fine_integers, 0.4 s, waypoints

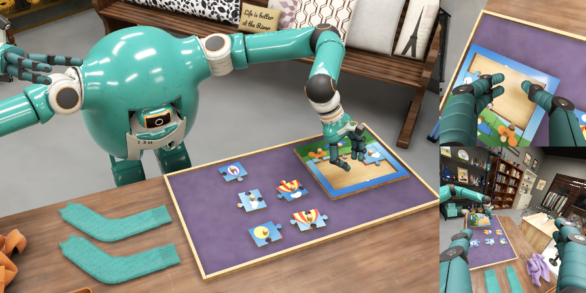R 368 -234 439, 53 84 -12, 81 -46 36, 126, tips 0 -75 146, 12 74 147, -12 74 147. L 560 408 89, 33 34 -88, 29 -92 -25, 26, tips 0 22 146, 12 -21 147, -12 -21 147. Base. Camera 1187 -259 873, -69 31 -65, 42 91 -2
36837,-23351,43891,-16077,-13240,-17549,12610,0,-7489,14558,1151,7362,14674,-1152,7362,14674,55973,40770,8902,-27587,-3504,-5430,2638,0,2237,14575,1152,-2111,14666,-1151,-2111,14686,0,0,0

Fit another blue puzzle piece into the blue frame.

36811,-23382,43922,-16046,-13248,-17567,12610,0,-7487,14559,1152,7360,14675,-1151,7360,14675,60840,29182,8535,-27715,5974,-4140,2650,0,2200,14571,1152,-2120,14660,-1152,-2172,14682,-3,6,-1
